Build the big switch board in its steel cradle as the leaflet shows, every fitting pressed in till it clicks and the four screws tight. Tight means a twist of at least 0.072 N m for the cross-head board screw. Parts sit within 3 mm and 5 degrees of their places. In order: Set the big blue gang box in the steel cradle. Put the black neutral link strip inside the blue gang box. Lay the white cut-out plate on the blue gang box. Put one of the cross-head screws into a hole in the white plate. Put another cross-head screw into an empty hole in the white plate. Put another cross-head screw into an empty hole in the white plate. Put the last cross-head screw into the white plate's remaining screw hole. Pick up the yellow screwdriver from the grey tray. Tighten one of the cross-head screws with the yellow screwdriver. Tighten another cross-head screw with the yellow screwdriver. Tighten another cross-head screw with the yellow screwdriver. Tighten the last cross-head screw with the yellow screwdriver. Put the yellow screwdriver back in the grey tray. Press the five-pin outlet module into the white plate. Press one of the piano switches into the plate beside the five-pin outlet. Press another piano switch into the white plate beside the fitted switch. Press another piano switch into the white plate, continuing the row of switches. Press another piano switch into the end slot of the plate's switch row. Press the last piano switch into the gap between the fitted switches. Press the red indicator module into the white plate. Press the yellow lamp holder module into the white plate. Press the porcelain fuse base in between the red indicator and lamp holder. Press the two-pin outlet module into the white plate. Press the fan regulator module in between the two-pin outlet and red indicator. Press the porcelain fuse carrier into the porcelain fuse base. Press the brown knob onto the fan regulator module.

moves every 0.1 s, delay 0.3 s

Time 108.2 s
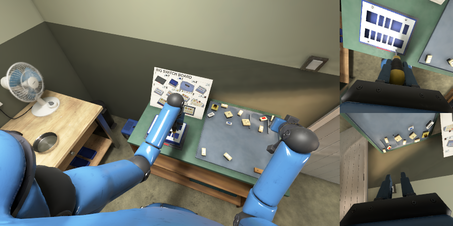C553 R618634340538562568413500549026e566651248 L509685362500600501597500477030e472643292

L501494500499470500500
L501497500500452500500
L500499500500445500500
L500499500500444500500
L500499500500444500500
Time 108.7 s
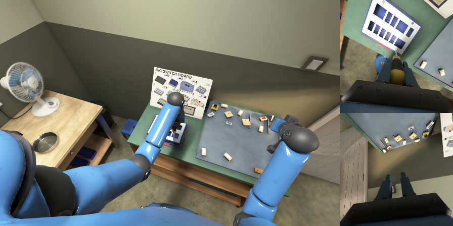C554 R618634339538562568413500549026e566651248 L509683361500600500599500511030e472643293

L501500500500444500500
L500500501500444500500
L500499501500443500500
L500499500500443500500
L500499500500444500500
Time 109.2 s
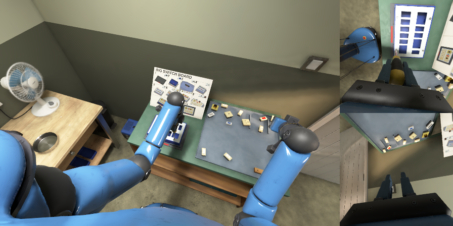C554 R618634339538562568413500549026e566651248 L509683362500600500537500593030e472643293

L499499500500444500500
L499499500500443500500
L499500500500443500500
L499500500500444500500
L499500500500444500500
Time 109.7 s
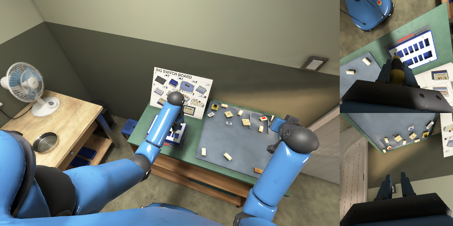C554 R618634339538562568413500549026e566651248 L509683362500600500435500576030e472642293

L499499500500443500500
L500499500500443500500
L500499499500444499500
L500499499500444499500
L499499499500443500500
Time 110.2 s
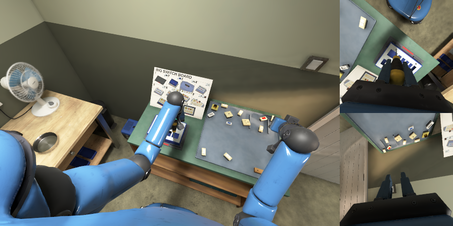C554 R618634339538562568413500549026e566651248 L508683362500600500402500478030e472642293

L499500499500443500500
L500500499500448500500
L500503499500468500500
L500505499500489500500
L500505500
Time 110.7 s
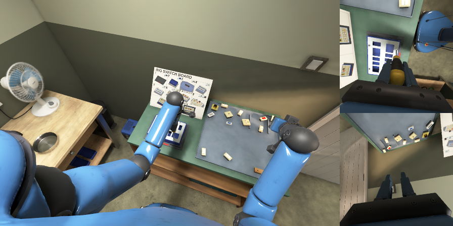C554 R618634339538562568413500549026e566651248 L508683362500600500473500404030e472643293

L500504500500504500500
L500504500500522500500
L500504500500542500500
L500503501500552500500
L500503501500554500500
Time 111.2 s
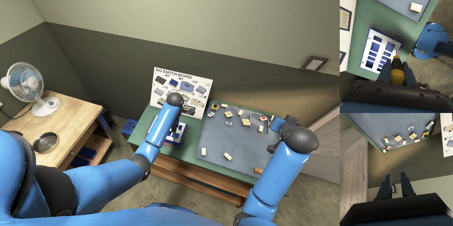C553 R618634340538562568413500549026e566651248 L508685362500600500485500401030e472643293

L500503501500553500500
L500503501500553500500
L500503501501554500500
L500503501501554500500
L501503501500553500500
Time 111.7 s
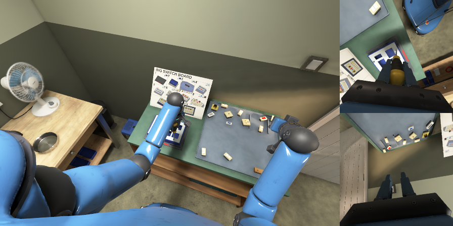C553 R618634340538562568413500549026e566651248 L509685362500600499410500456030e472642293

L501503501500553500500
L501503500501554499500
L501503500501554499500
L501503500500553499500
L501503500500553499500
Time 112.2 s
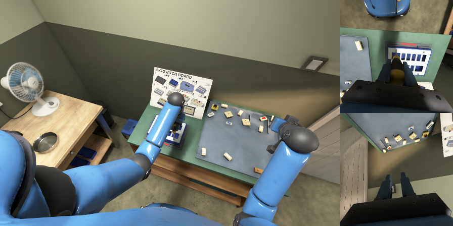C553 R618634340538562568413500549026e566651248 L509685362499600499415500553030e472642294

L501503500500554499500
L501503500500554499500
L501503499500554499500
L500503499500553499500
L500503499500553499500
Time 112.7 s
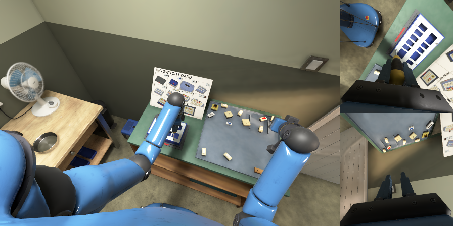C553 R618634340538562568413500549026e566651248 L509685362499600500501500600030e472642293

L500503499500553499500
L500503499500554500500
L500503499500554500500
L500503500499554500500
L499503500499550500500
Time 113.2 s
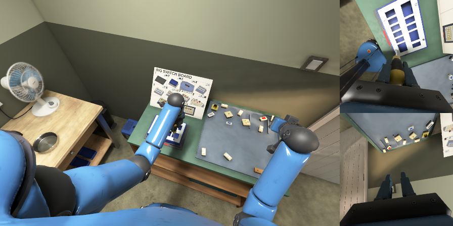C553 R618634340538562568413500549026e566651248 L509685362500600501585500553030e472643293

L499503499500531499500
L499503499500511499500
hold
L500503500
L500502500
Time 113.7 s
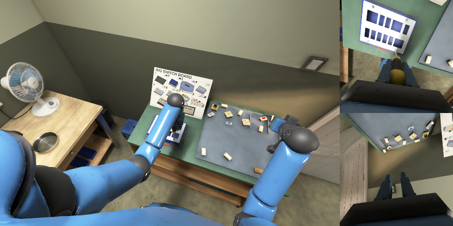C553 R618634340538562568413500549026e566651248 L509685362500600501597500478030e472643292

L500498500499496500500
L500494500499488500500
L501494500500470500500
L501497499500453500500
L500499499500445500500
L500499500500444500500
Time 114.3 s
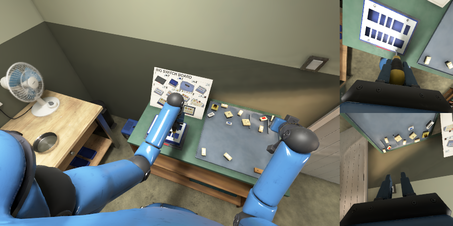C554 R618634339538562568413500549026e566651248 L509684361500600500599500486030e472643292

L500499501500444500500
L501500501500444500500
L500500501500443500500
L500499500500443500500
L500499500500444500500
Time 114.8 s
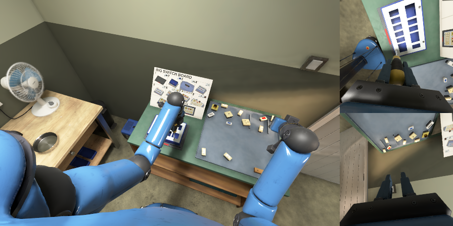C553 R618634340538562568413500549026e566651248 L509683362500600500565500576030e472643293

L500499500500444500500
L499499500500443500500
L499499501500443500500
L499500501500444500500
L499500500500444500500
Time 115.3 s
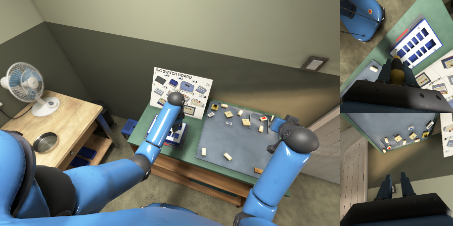C554 R618634339538562568413500549026e566651248 L509683362500600500463500593030e472642293

L499499499500443500500
L499499499500443499500
L500499500500444499500
L500500500500444500500
L499500499500443500500
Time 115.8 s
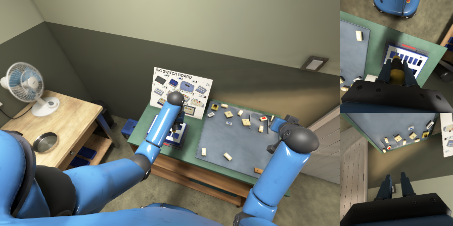C554 R618634339538562568413500549026e566651248 L508683362500600500401500510030e472642293

L500499499500443500500
L500499499500444500500
L500500499500448500500
L500503499500467500500
L500505499
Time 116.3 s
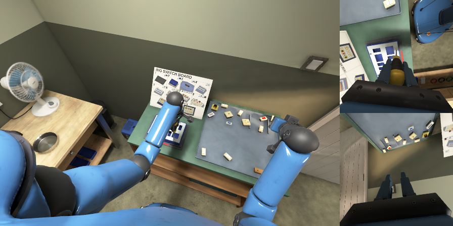C554 R618634339538562568413500549026e566651248 L508683362500600500445500417030e472643293

L500506499
L500504500500504500500
L499504500500522500500
L499504501500542500500
L500503501500552500500
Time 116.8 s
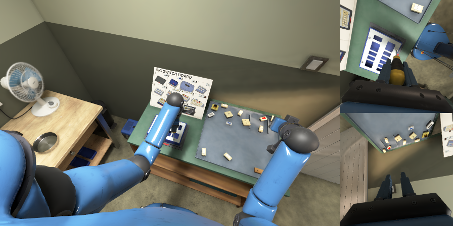C554 R618634339538562568413500549026e566651248 L508685362500600500492500400030e472643293

L500503501500554500500
L500503501500554500500
L500503501500553500500
L500503501501553500500
L500503501501553500500
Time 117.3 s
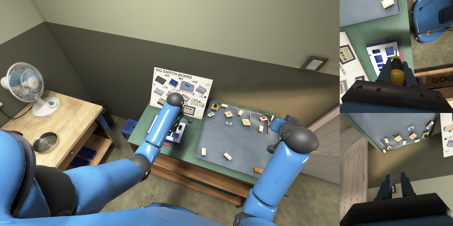C553 R618634340538562568413500549026e566651248 L508685362500600500427500432030e472643293

L501503501501553500500
L501503501500554500500
L501503501500554500500
L501503500500553499500
L501503500501553499500
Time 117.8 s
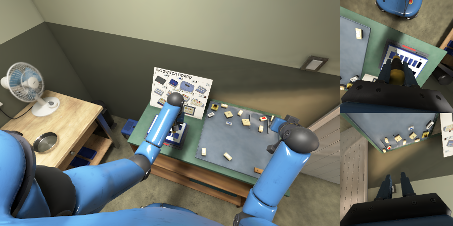C553 R618634340538562568413500549026e566651248 L509685362500600500403500525030e472642294

L501503500501554499500
L501503500500554499500
L501503500500553499500
L500503500500553499500
L500503499500554499500
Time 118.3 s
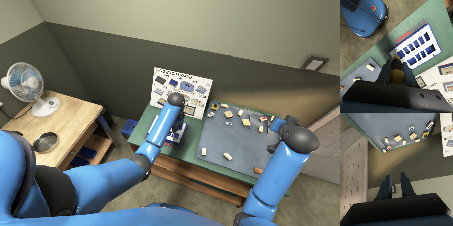C553 R618634340538562568413500549026e566651248 L509685362499600500471500596030e472642293

L500503499500554499500
L500503499500553500500
L500503499500553500500
L500503499500554499500
L500503500499554499500
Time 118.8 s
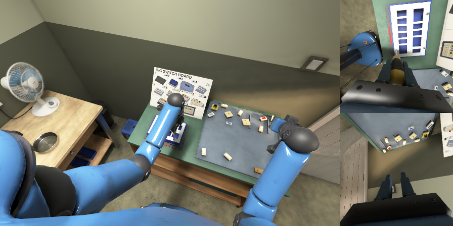C553 R618634340538562568413500549026e566651248 L509685362500600500566500575030e472643293

L500503500499550500500
L500503499500531500500
hold
hold
L499503500
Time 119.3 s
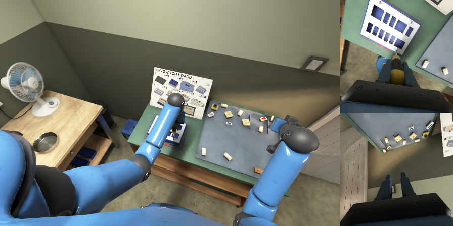C553 R618634340538562568413500549026e566651248 L509685362500600500599500487030e472643293

L499502500
L500498500499496500500
L500494500499489500500
L500494500500471500500
L500497500500452500500
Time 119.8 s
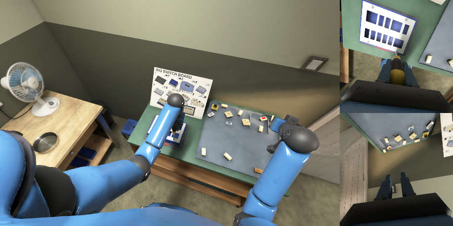C553 R618634340538562568413500549026e566651248 L509685362500600501597500478030e472643292

L501499499500445500500
L501499500500444500500
L500499500500444500500
L500499501500444500500
L500500501500443500500
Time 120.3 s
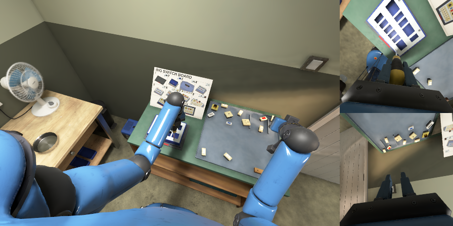C554 R618634339538562568413500549026e566651248 L509684361500600500591500542030e472643293

L500500501500443500500
L500499500500444500500
L500499500500444500500
L499499500500443500500
L499499500500443500500
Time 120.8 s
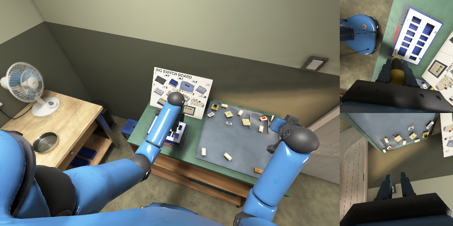C554 R618634339538562568413500549026e566651248 L509684362500600500505500600030e472642293

L499500500500444500500
L499500500500444500500
L499499500500443500500
L500499500500443500500
L500499500500444500500
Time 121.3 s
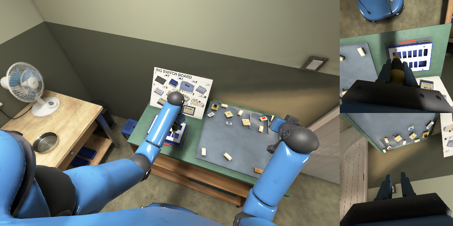C554 R618634339538562568413500549026e566651248 L509684362500600500414500552030e472642293

L499499499500444500500
L499499499500444500500
L500500499500443500500
L500500499500443500500
L500500499500448500500
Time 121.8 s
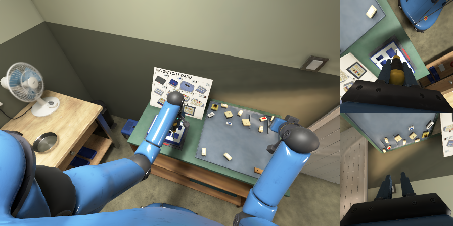C554 R618634339538562568413500549026e566651248 L508683362500600500415500448030e472642293

L500503499501468500500
L500505499501489500500
L500505499
L500504500500504500500
L499504501500523500500
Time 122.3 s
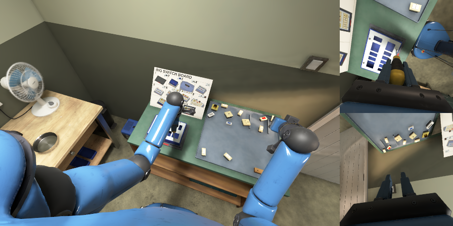C554 R618634339538562568413500549026e566651248 L508684362500600500490500400030e472643293

L499504501500542500500
L500503501500551500500
L500503501500553500500
L500503501500554500500
L500503501501554500500
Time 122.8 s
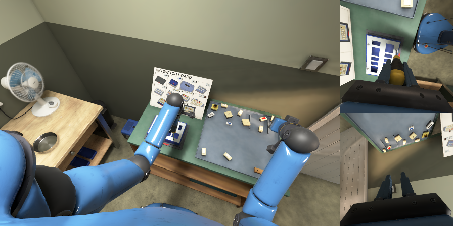C553 R618634340538562568413500549026e566651248 L508685362501600500460500408030e472643293

L500503501501553500500
L501503501501553500500
L501503501500554500500
L501503501500554500500
L501503500500553500500
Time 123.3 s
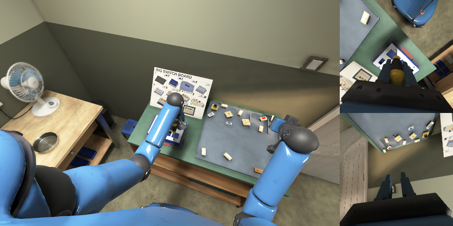C553 R618634340538562568413500549026e566651248 L508685362500600500401500485030e472643293

L501503500501553499500
L500503500500554499500
L501503500500554499500
L501503500500553499500
L501503500500553499500
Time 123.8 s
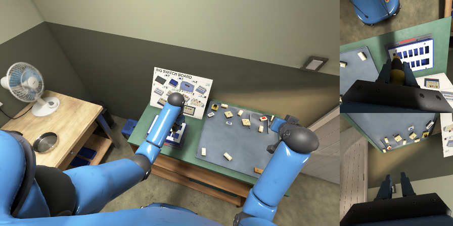C553 R618634340538562568413500549026e566651248 L509685362499600500435500576030e472642293

L501503499500554499500
L501503499500554499500
L500503499500554499500
L500503499500553499500
L500503499500553499500
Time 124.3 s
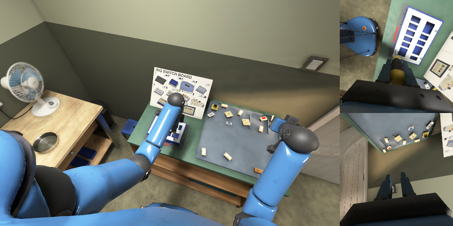C553 R618634340538562568413500549026e566651248 L509685362499600500530500595030e472642293

L500503499500554500500
L500503499500554500500
L499503500499550500500
L499503500499531499500
hold
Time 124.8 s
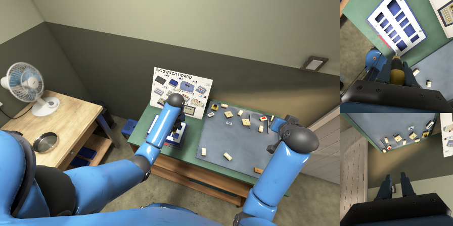C553 R618634340538562568413500549026e566651248 L509685362499600501597500525030e472643293

L500503499500502500500
hold
L500502499
L500498500500496500500
L500494500499488500500
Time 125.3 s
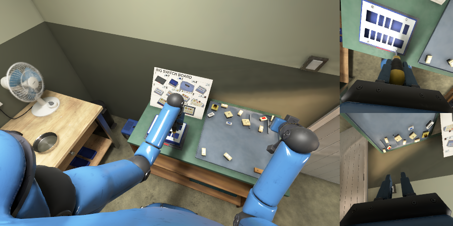C553 R618634340538562568413500549026e566651248 L509685362500600500597500478030e472643292

L500494500499470500500
L500497500500453500500
L501499500500446500500
L501499500500444500500
L500499500500443500500
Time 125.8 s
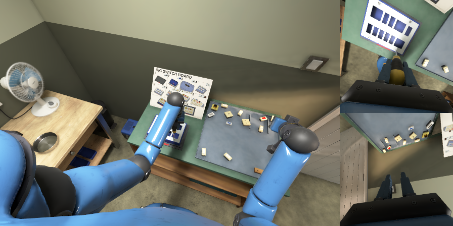C554 R618634339538562568413500549026e566651248 L509684361500600500600500501030e472643292

L500500500500443500500
L500500501500444500500
L500499501500444500500
L500499500500444500500
L500499500500444500500
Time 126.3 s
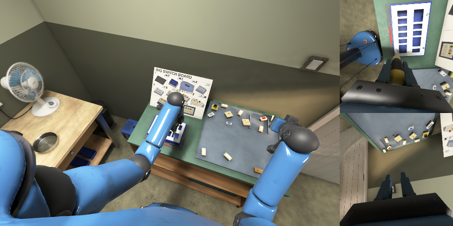C554 R618634339538562568413500549026e566651248 L509684362500600500547500588030e472643293

L500499500500443500500
L499500500500443500500
L499500500500444500500
L499499500500444500500
L499499500500443500500
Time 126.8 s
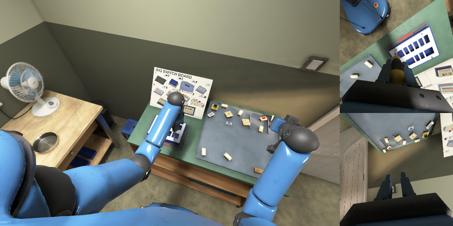C554 R618634339538562568413500549026e566651248 L509684362500600500444500583030e472642293

L499499500500443500500
L499499500500444500500
L499500499500444500500
L500500499500443499500
L500499499500443499500
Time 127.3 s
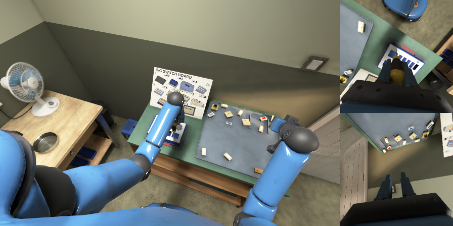C554 R618634339538562568413500549026e566651248 L508684362500600500401500489030e472642293

L500499499500444500500
L500500499500448500500
L500503499500468500500
L500506499500489500500
L500506500
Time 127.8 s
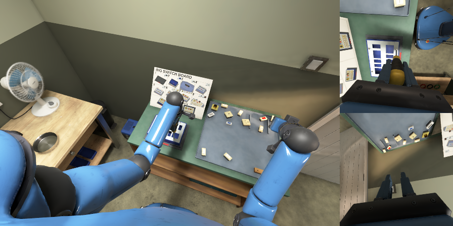C554 R618634339538562568413500549026e566651248 L508684362500600500464500407030e472643293

L500504500500503500500
L499504500500522500500
L499504500500543500500
L500503501500552500500
L500503501500553500500
